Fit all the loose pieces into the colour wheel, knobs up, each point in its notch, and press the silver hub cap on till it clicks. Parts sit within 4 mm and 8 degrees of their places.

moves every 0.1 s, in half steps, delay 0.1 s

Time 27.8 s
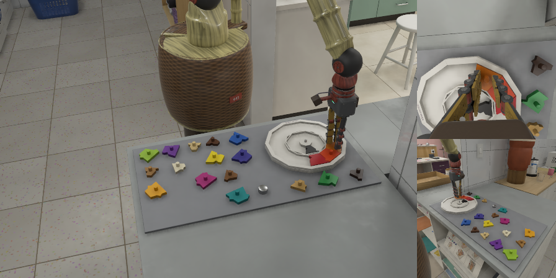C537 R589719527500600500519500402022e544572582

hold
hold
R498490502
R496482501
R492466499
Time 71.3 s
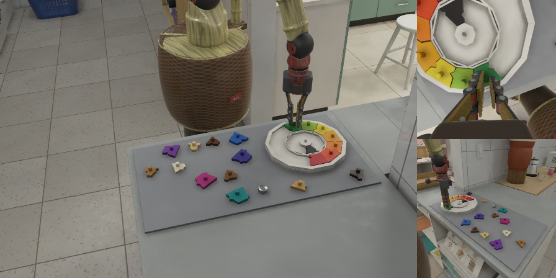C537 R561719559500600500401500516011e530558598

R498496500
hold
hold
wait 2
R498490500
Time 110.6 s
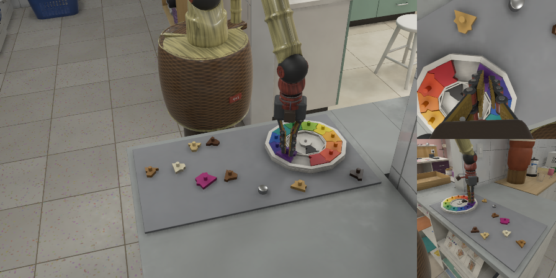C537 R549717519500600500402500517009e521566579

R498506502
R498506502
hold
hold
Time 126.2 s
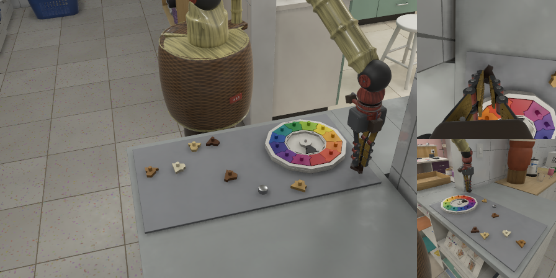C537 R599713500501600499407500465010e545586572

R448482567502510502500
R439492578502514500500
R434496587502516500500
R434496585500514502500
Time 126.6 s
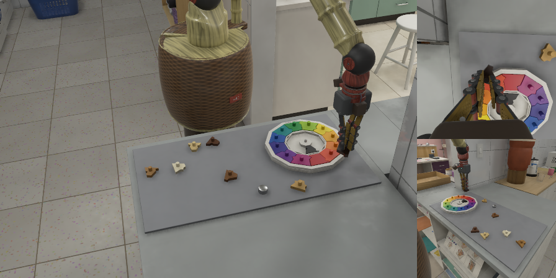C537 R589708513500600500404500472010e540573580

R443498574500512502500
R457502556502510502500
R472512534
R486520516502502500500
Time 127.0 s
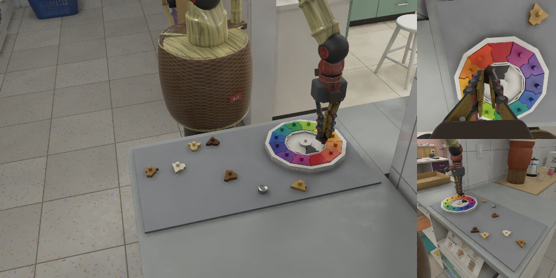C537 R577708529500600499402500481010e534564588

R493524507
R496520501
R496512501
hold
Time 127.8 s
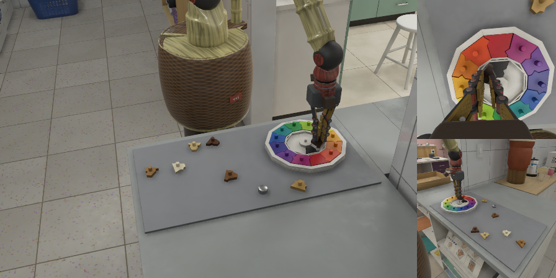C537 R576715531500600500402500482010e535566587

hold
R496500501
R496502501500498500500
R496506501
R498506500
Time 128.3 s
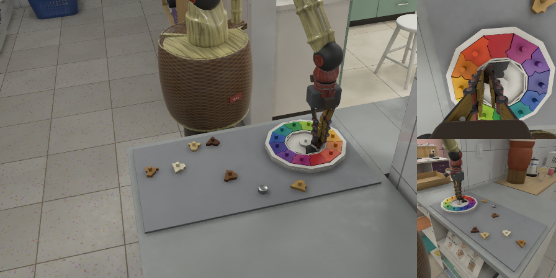C537 R576715531500600500402500481010e535567586

R498506500
R498506500
R496506502
R496506502
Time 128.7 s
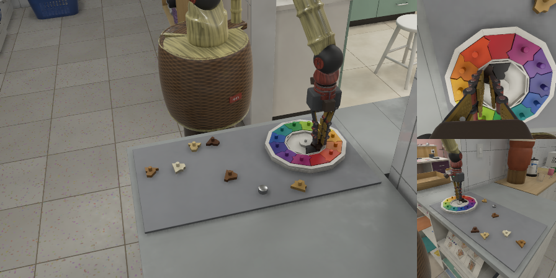C537 R576717530500600500402500481010e536568586

R496506501
R498504500
hold
hold
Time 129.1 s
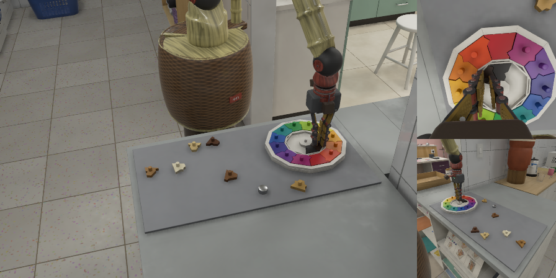C537 R576719531500600500402500481010e536569585

hold
R496496501500500500514
R496496501500500500512
hold
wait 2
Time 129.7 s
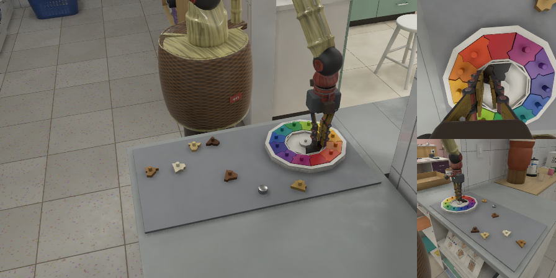C537 R576719531500600500402500481015e536569585

hold
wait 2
R498490500
R496482501
R492466501500496500500
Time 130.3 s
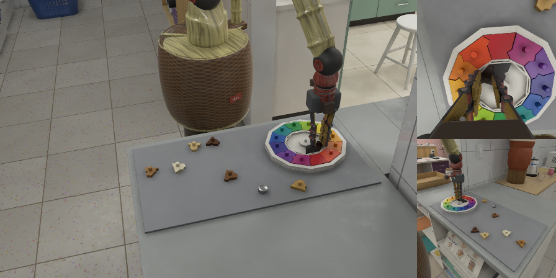C537 R576719531500600500402500481022e536569585

R484456504500490500500
R469460506500474500500
R447474511500456500500
R423488514500436500500
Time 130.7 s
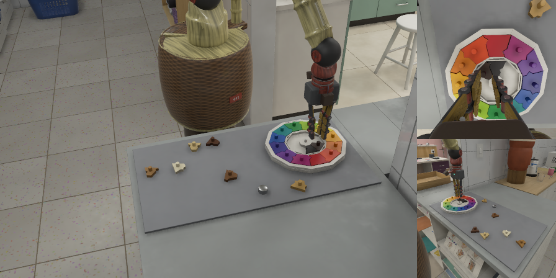C537 R573711531500600500404500472022e532563588

R407496516500420500500
R398498519500412500500
R396496519500410502500
R396496519500408502500
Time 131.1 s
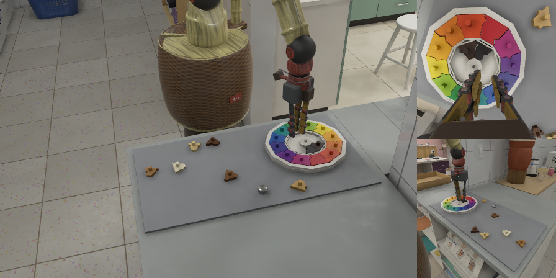C537 R555710534501600500433500426022e522558590

R396498519500408502500
R396498519500408502500
R396498519498408502500
R396498519498410502500
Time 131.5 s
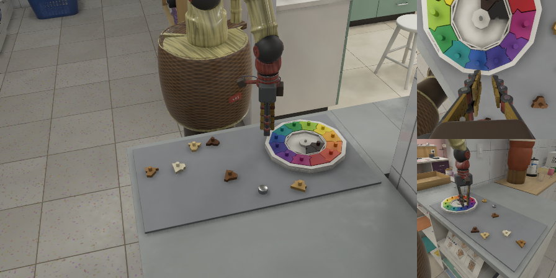C537 R532710539501600500494500400022e511554592

R396498521500410502500
R396496519500408502500
R398498519500410502500
R404498518498416502500
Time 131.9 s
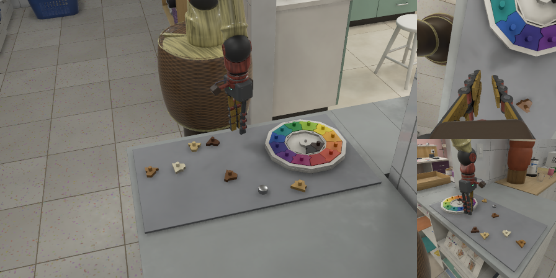C537 R510710543501600500558500418022e499551594

R415502517498424502500
R437508514501444504500
R461514509501464504500
R482518502500482502500
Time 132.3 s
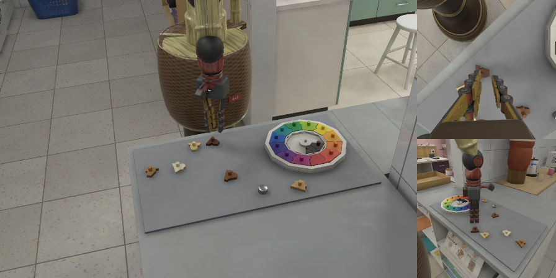C537 R493711546501600500591499459022e490551595

R494518501
R498512502
hold
R501498504
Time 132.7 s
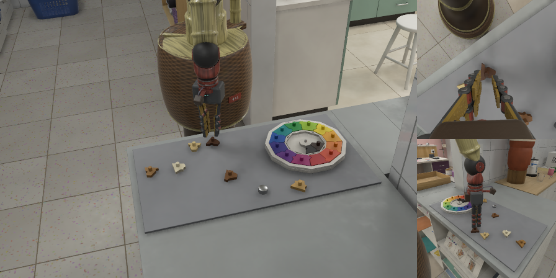C537 R490716546501600501594500467022e489553592

R501498504
hold
hold
hold
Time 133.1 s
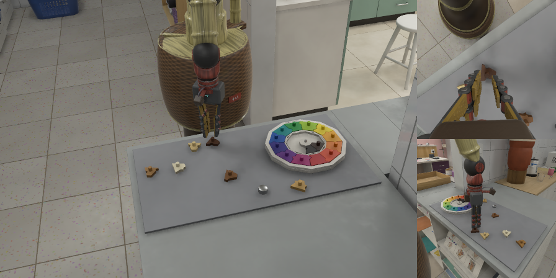C537 R490716546500600501594500467022e489553592

hold
R502496504
hold
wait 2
R501504504
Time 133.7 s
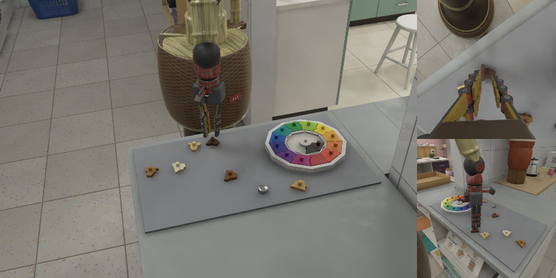C537 R490716546500600501594500467022e489553592

R501510504
R501520504
R500524502498498500484
R501520504
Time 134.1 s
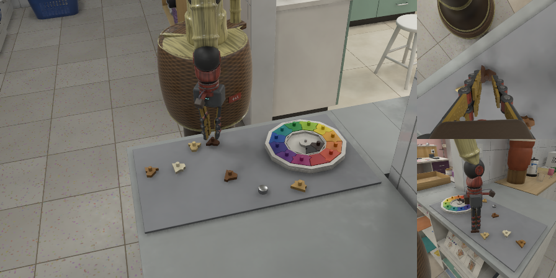C537 R491719546500600501594500467022e489555590

R500510502
R500502502
hold
hold
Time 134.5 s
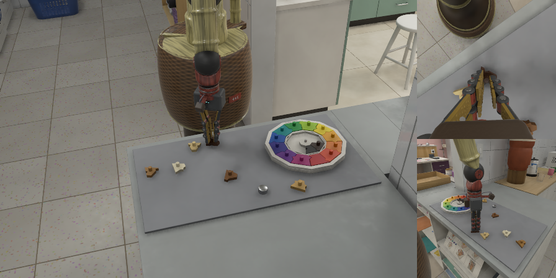C537 R491722546500600500595500467011e490557588

hold
hold
R501498504500502500496
hold
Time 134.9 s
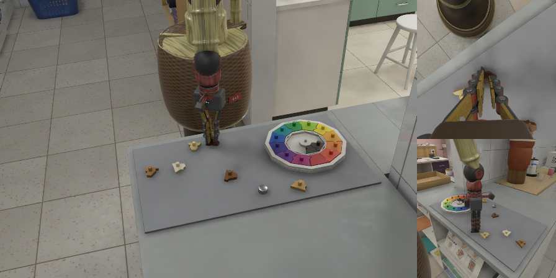C537 R491722546500600500595500467010e490557588

R501498504500500500500
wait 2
R500486502
R502472502
R506448501500504500500
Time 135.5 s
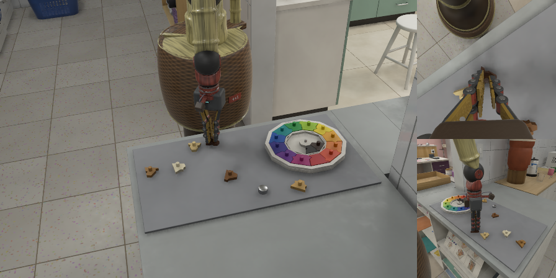C537 R491721547500600500594500467010e489557589

R512432502500510500500
R532438500500526500500
R556460497500544500500
R582484492502562500500
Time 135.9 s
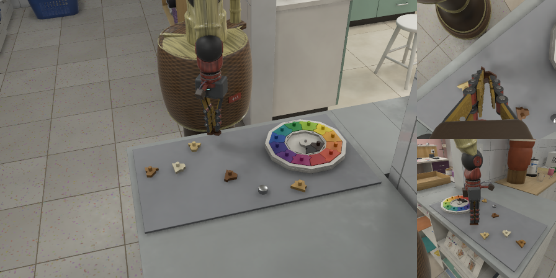C537 R494710546500600499591500458010e491549597

R599494489502578500500
R610498490500586498500
R612498494500588498500
R610496494499590496500
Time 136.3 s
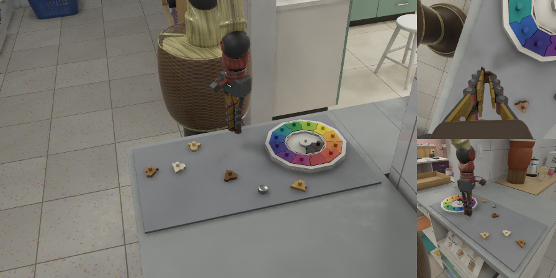C537 R513708544499600500557501418010e502550597

R610496492499590496500
R612496490499590496500
R612498490500590498500
R612498490500590498500
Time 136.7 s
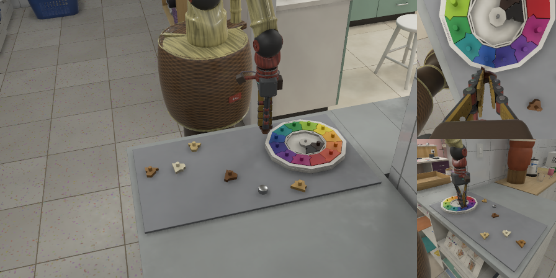C537 R537708542499600500494500400010e513552595

R610498490500588498500
R608498492500588498500
R602498493499584496500
R588500493499572496500
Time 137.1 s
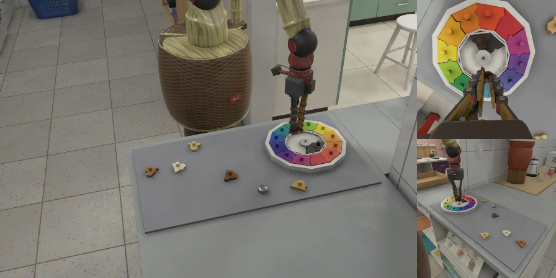C537 R561708540498600500434499425010e526557594

R566502494500556498500
R540510495500534498500
R518518498500518498500
R502522500
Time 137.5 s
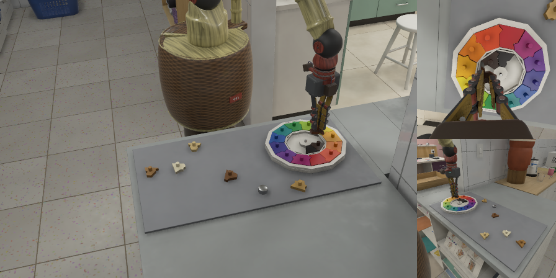C537 R576709538499600500409499457010e534561593

R498520500
R498512500
R498506500
hold
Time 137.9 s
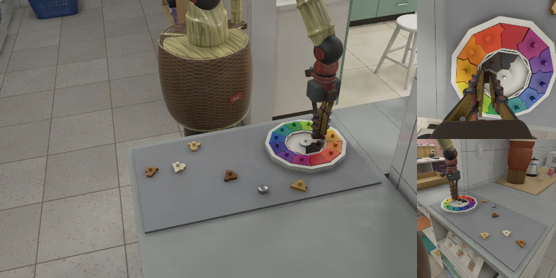C537 R577714538499600500408500460010e535564591

hold
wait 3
R494498499
hold
hold
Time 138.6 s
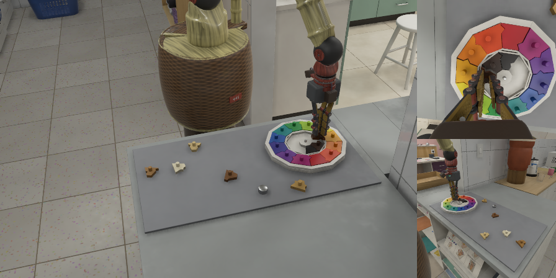C537 R577715538499600500408500460010e536564590

R496496501
hold
hold
R498498502500498498500
R498502502
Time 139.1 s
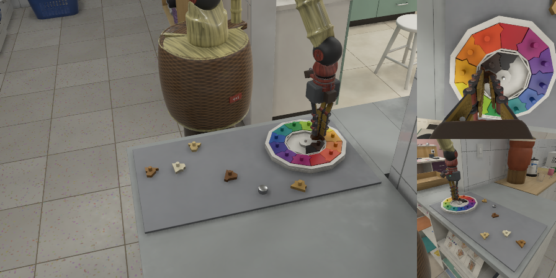C537 R576715538500600500408500460010e535564590

R498504502
R496506501
R496506501
R496506501
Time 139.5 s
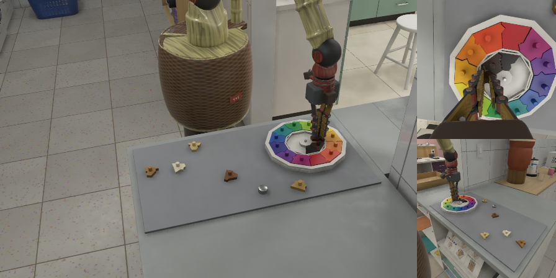C537 R576716538500600500409500459010e536565590

R498504500
R498504500
R498506500
R496506501
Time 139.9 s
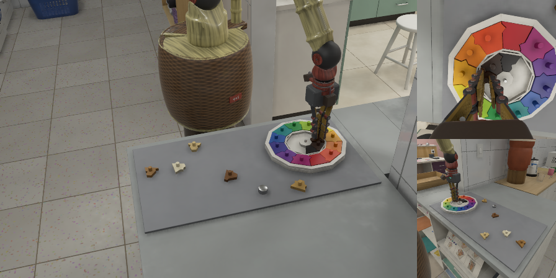C537 R576718538500600500409500459010e536566589

hold
hold
R498496502
hold
hold
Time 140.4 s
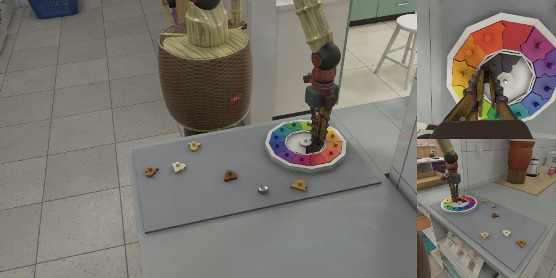C537 R576719538500600500409500459010e536567589

hold
R498498500500500500515
R496498501500500500512
hold
R496496501
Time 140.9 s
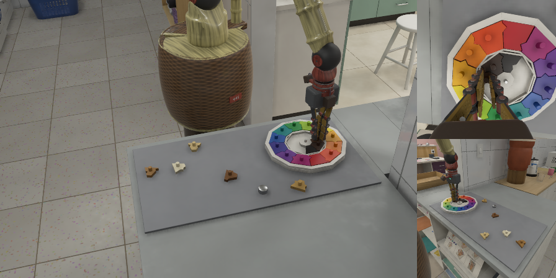C537 R576719538500600500409500459013e537567589

R498496500
hold
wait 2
R496490501
R496482501500498500500
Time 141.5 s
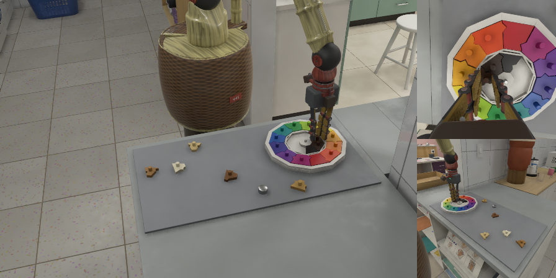C537 R576719538500600500409500459022e537567589

R494466499500496500500
R487456496500490500500
R468460486500474500500
R445476477500454500500
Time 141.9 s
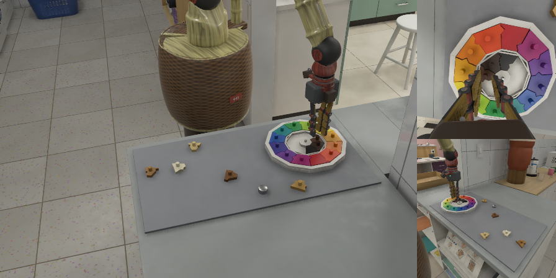C537 R575713537500600500410500456022e534563591

R423488463500434500500
R408494455500420500500
R399496452500412500500
R397498452498410502500
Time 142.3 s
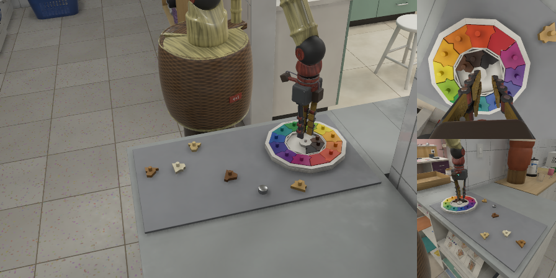C537 R561710530501600500438501421022e526561588

R395498453498408502500
R395498453498408502500
R395496453498408502500
R397496452498408502500
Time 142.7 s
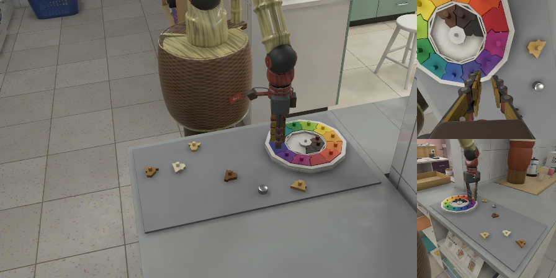C537 R539710520501600500501500400022e514561583

R397496452498408502500
R399498452498408502500
R406500455498414502500
R417502462498424502500
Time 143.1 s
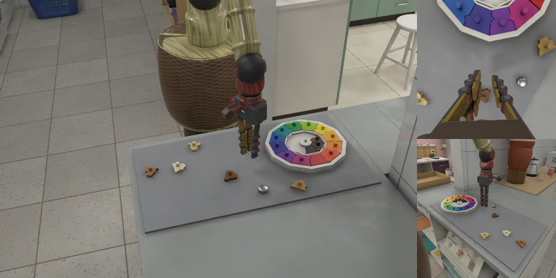C537 R517710509501600500563500423022e503562577

R438508474498444502500
R462514485498464502500
R485518494500482502500
R496518501500494500500
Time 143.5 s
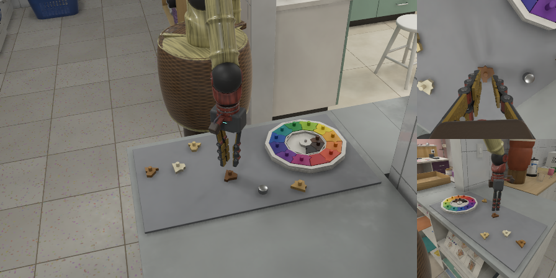C537 R503713503500600500590500456022e496566573

R500510502
R498502502
hold
R500498502
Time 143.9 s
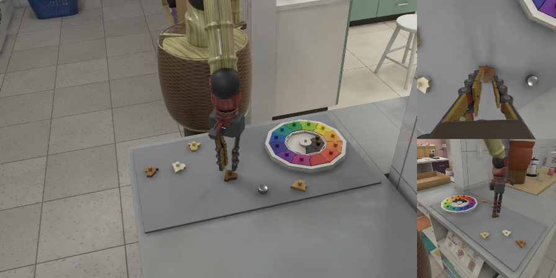C537 R503716502500600500591500459022e496568571

hold
hold
Re506496487
R501496504
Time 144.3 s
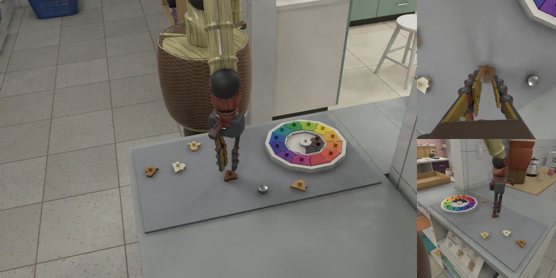C537 R503716502500600500591500458022e496568571

R501500504
R501504504
R501514504
R502522502
